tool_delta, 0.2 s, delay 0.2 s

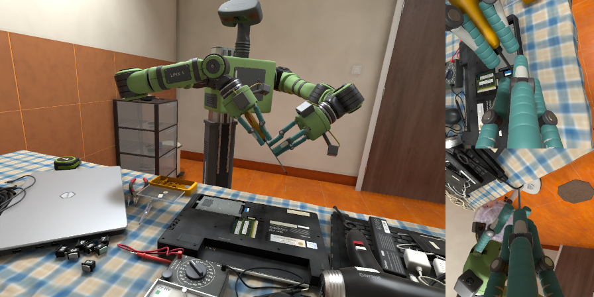R 121 151 657, 61 78 -16, -67 61 42, 13. L 156 176 656, -78 62 -8, 4 17 98, 24. Camera 340, 2 27 96, 100 -6 0

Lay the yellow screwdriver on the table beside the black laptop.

R500500500500500500487 L500500508500500500500
